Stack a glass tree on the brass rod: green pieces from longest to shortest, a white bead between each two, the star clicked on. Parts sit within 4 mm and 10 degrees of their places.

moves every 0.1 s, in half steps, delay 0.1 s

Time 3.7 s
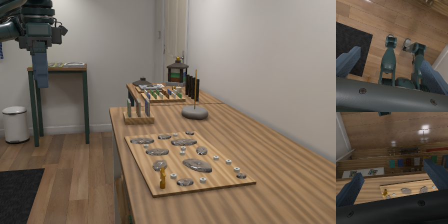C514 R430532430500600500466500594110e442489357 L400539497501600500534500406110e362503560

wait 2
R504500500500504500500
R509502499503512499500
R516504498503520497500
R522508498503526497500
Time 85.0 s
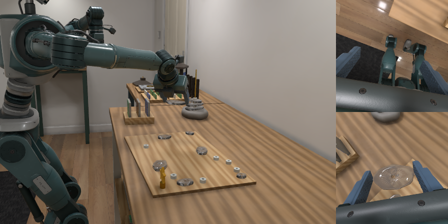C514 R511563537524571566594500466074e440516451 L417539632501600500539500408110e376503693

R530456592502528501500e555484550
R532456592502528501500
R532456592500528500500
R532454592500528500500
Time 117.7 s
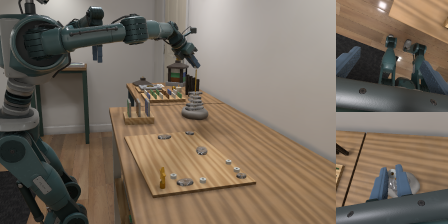C514 R535540609559571539555500417015e473503519 L417539632501600500539500408110e376504693

hold
R501502503
R503506503
R503508503
R502510501
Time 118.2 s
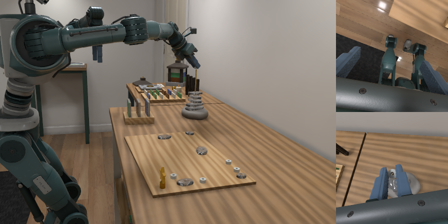C514 R535541610559571539555500417015e473503519 L417539632501600500539500408110e376504693

R500514500
R500524500
R500542500
R500560500
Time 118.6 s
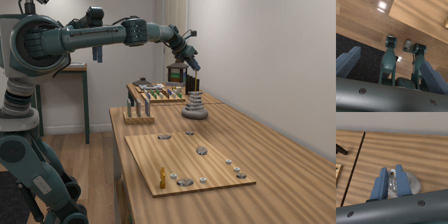C514 R535544610559571539555500417015e473505520 L417539632501600500539500408110e376504693

R500576500
R500580500
R498570499e500528500
R498556499e499520502
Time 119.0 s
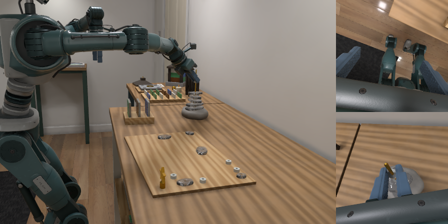C514 R535559610559571539555500417015e474512520 L417539632501600500539500408110e376504693

R500536500
R500522500
R500508500
hold
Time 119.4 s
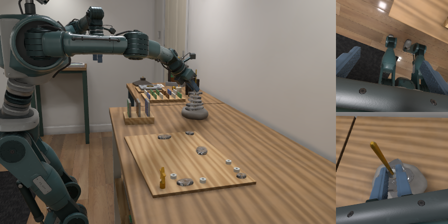C514 R535568610559571539555500417015e474515521 L417539632501600500539500408110e376504693

R501502498
hold
R501502498500500500511
hold
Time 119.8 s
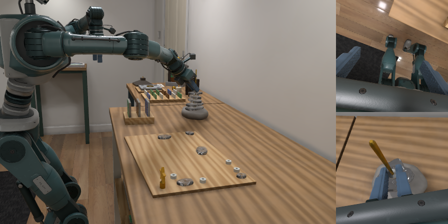C514 R535568610559571539555500417015e474515520 L417539632501600500539500408110e376504693

hold
hold
R500500500
R494492498
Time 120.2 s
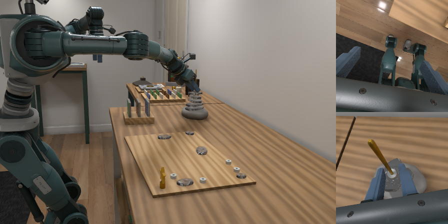C514 R535568610559570539555500417026e474515520 L417539632501600500539500408110e376504693

R488482493
R477476478
R466480456500504500540
R473494427500510500540
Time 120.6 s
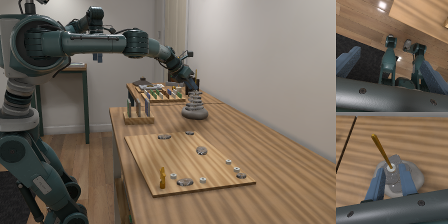C514 R531564606559571539555500416027e474514517 L417539632501600500539500408110e376504693

R486510406499516502537
R499520394499520502500e489500420
R503524389500522500500e485502423
R505524390500522500500e481506424
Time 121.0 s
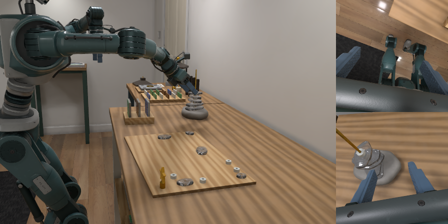C514 R529566586564571531544500410062e473513501 L417539632501600500539500408110e376504693

R504526387500522500500e476508424
R506526388499522502500
R506526388499524502500
R506526388500522500500
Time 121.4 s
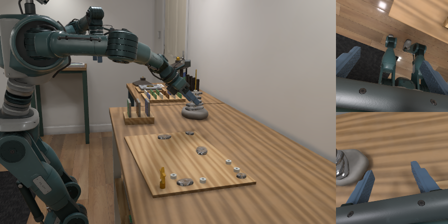C514 R530572562568571520529500404068e468514484 L417539632501600500539500408110e376504693

R504526387500522500500
R504526387500522500500e465500443
R504524387498522499500e461500446
R504524387498522499500e459506447
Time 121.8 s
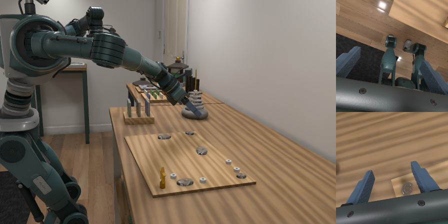C514 R531577538570571509513500401068e460516471 L417539632501600500539500408110e376504693

R502526387499524502500e459506451
R503524389500522500500e461504458
R503524389500522500500
R503524400500518500500
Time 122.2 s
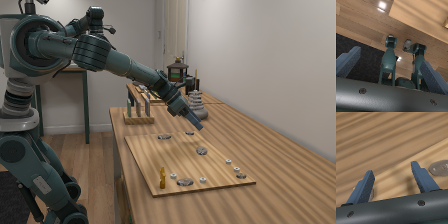C514 R531583514571571497496500400068e451518460 L417539632501600500539500408110e376504693

R503526411500514500500
R504526426500508500500
R502526436
R501520453500502500500
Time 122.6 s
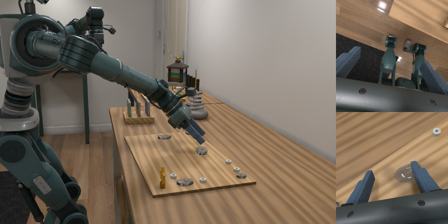C514 R532588496570571491487500401068e444518454 L417539632501600500539500408110e376503693

R499514470
R501506487
hold
R500500500
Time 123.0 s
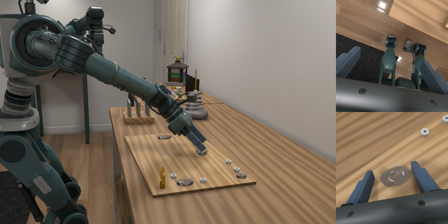C514 R532590490570571491487500401068e441519452 L417539632501600500539500408110e376503693

hold
R500500500
R500506500
R501514498
R499518497
R499516497
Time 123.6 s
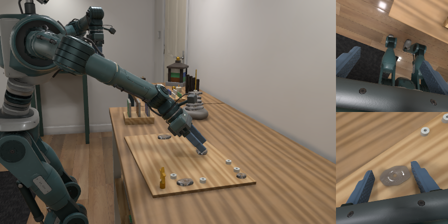C514 R532592490570571491487500401068e442519452 L417539632501600500539500408110e376503693

R500512500
R500508500
R500504500
hold
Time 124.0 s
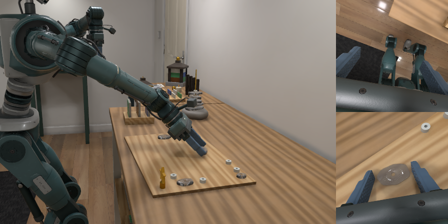C514 R532594490570571491487500401068e442520453 L417539632501600500539500408110e376503693

R500504500499500502478
hold
hold
hold
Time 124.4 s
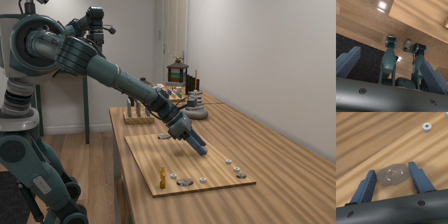C514 R532594490570571491487500401059e443520453 L417539632501600500539500408110e376503693

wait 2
R500494496
R501480498
R502456512500498500500
R502440529500496500500
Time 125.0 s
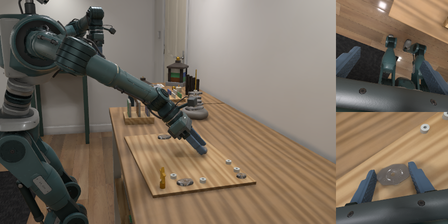C514 R532593490570571491487500401059e442519452 L417539632501600500539500408110e376503693

R502440555500490500500
R504446581500484500500
R505450597501482498500e532488523
R503448600501482498500e538486528
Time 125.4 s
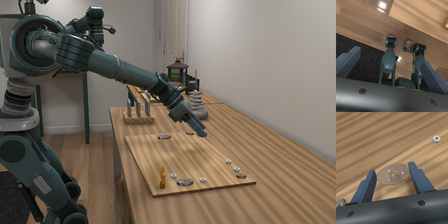C514 R532581500570571496494500400059e443518453 L417539632501600500539500408110e376503693

R503448600500480500500e539486533
R503450600500480500500e539490537
R503450600500480500500e539486542
R503450600500480500500e542484547
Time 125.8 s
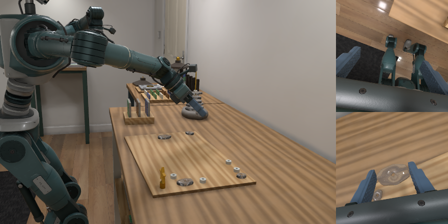C514 R533570522570571506508500400059e451515460 L417539632501600500539500408110e376504693

R503450600500480500500e539482548
R503450600500480500500e541480555
R502450602500480500500e538482556
R503448600503482499500e534478556
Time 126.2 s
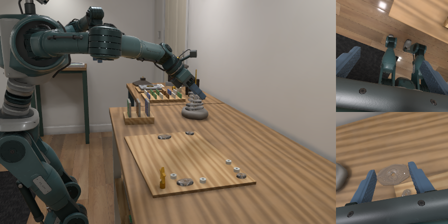C514 R534559544569571515523499403059e460511470 L417539632501600500539500408110e376503693

R503450600503482499500e533478563
R503450600500480500500e529476563
R501450601500480500500
R501452601500480500500
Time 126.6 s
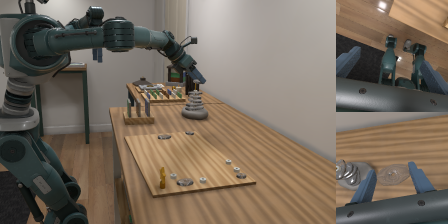C514 R534548565566571526536500407059e467506483 L417539632501600500539500408110e376503693

R502458602500482500500
R504466605501484498500
R503478607501486498500
R501492601501486498500e511494586
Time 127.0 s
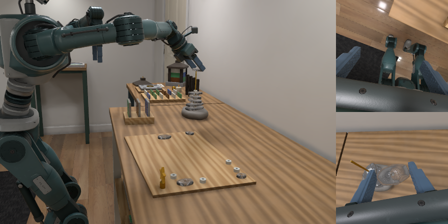C514 R535539588562571534548500412059e471503500 L417539632501600500539500408110e376504693

R501502584500490500500e505494575
R503506564502494501500e502502559
R500510543
R500510526
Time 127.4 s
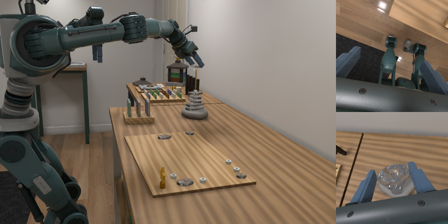C514 R535539606559571538555500416059e473502516 L417539632501600500539500408110e376504693

R499506513501500498500
hold
R500500500
hold
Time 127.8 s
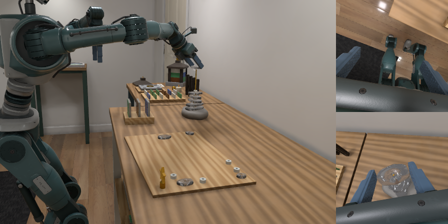C514 R535540610559571539555500417059e473503519 L417539632501600500539500408110e376504693

R500500500
R501502503
R503506503
R501508503
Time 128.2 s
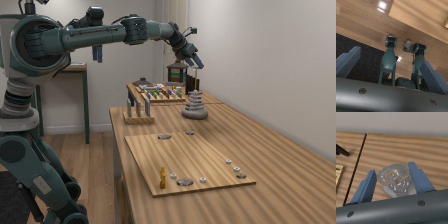C514 R535540610559571539555500417059e473503520 L417539632501600500539500408110e376504693

R500510500
R500514500
R500522500
R500542500
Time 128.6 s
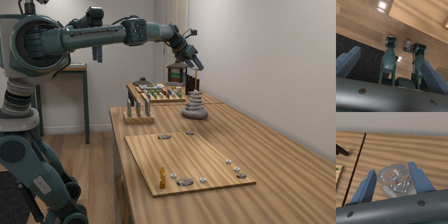C514 R535543610559571539555500416059e473504520 L417539632501600500539500408110e376504693

R502556501
R500568500
R500572500
R501566498
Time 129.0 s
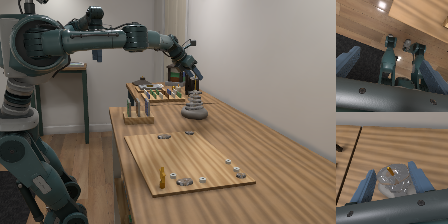C514 R535555610559571539555500416059e474509520 L417539632501600500539500408110e376504693

R500552500
R500532500
R500518500
hold
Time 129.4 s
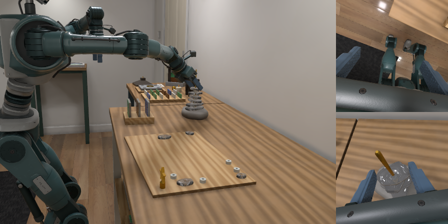C514 R535565610559571539555500416059e474515520 L417539632501600500539500408110e376504693

R500502500
hold
hold
R500502500499500502510
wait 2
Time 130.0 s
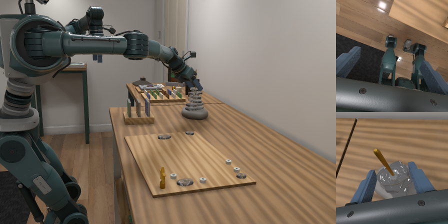C514 R535566610559571539555500416062e474515521 L417539632501600500539500408110e376504693

hold
R496494499
R493484495
R485478483
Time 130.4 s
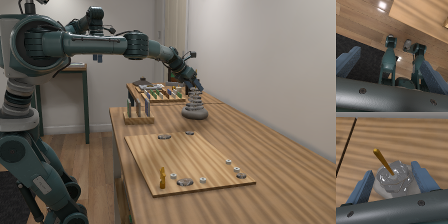C514 R535565610559571539555500417069e474515520 L417539632501600500539500408110e376504693

R470478467500502500500e501476460
R471486443500506500460 Le498494499
R486500417498512499460
R503514400500518500460
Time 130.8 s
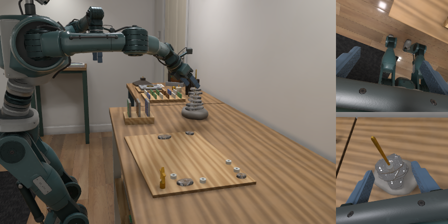C514 R530561603560571538553500415067e474511512 L417539632501600500539500408110e376503693

R513524391500520500468
R518524389500522500500
R518522389499522502500
R518522389499522502500
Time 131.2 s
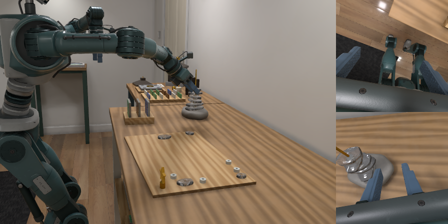C514 R532565581565570529541500409031e471513495 L417539632501600500539500408110e376503693

R518522389500522500500e475506434
R517522386498522499500e473502438
R517520388498520499500e472502441
R516522390500522500500e470506445
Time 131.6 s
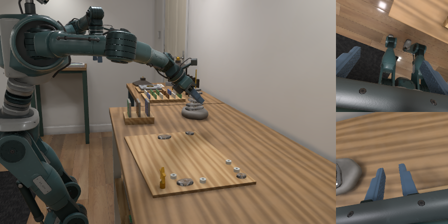C514 R536570554569571517524500403026e464515478 L417539632501600500539500408110e376503693

R517524388500522500500e469508449
R518522389500522500500e470508456
R518522389500522500500e469506458
R517522388500522500500
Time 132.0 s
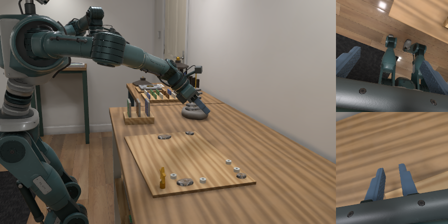C514 R540574533570571507510500400026e459516470 L417539632501600500539500408110e376503693

R515522387500522500500
R517520388500522500500
R517522388498520499500
R517522388498520499500
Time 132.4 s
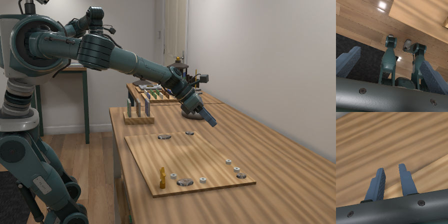C514 R543579509571571496493500400026e453517462 L417539632501600500539500408110e376503693

R517522388500522500500
R514522394500520500500e486498486
R514522406500516500500
R512522421500510500500
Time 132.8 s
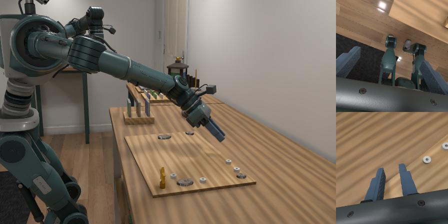C514 R546584485569571485478500402026e448518457 L417539632501600500539500408110e376503693

R508526430500506500500
R507522445500504500500
R506516464
R504508480
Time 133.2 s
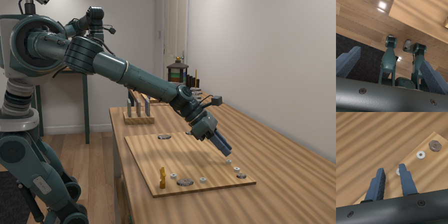C514 R548589470568571481473500404026e447519456 L417539632501600500539500408110e376503693

hold
hold
hold
hold
R502508501
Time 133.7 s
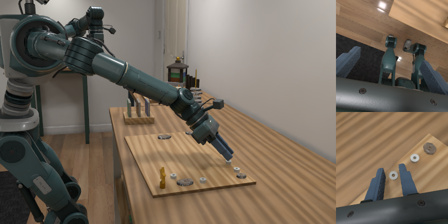C514 R549590467568571481473500404026e447520456 L417539632501600500539500408110e376503693

R502514501
R500518500
R500516500
R500512500
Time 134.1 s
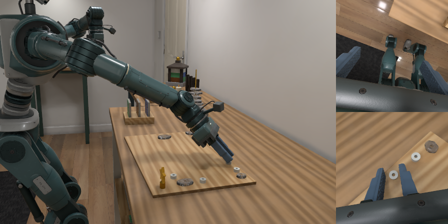C514 R549593467568571481473500404026e448520457 L417539632501600500539500408110e376503693

R500508500
R500504500
hold
hold
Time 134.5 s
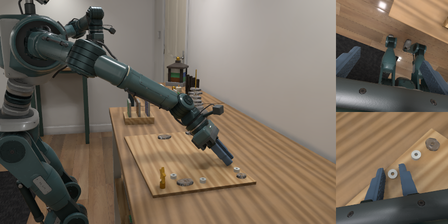C514 R549594467568571481473500404026e448521457 L417539632501600500539500408110e376503693

R500502500500500500474
hold
hold
hold
hold
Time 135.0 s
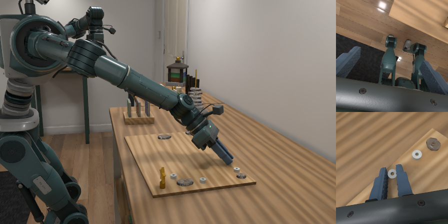C514 R549594467568570481473500404016e448521458 L417539632501600500539500408110e376503693

hold
R501492498
R500480500
R499458513500498500500
R499446525500494500500
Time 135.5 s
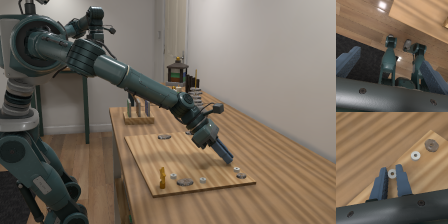C514 R549593467568571481473500404016e448520457 L417539632501600500539500408110e376503693

R496446552500490500500
R495454578500486500500
R492458596500482500500e512486507
R492458602500480500500
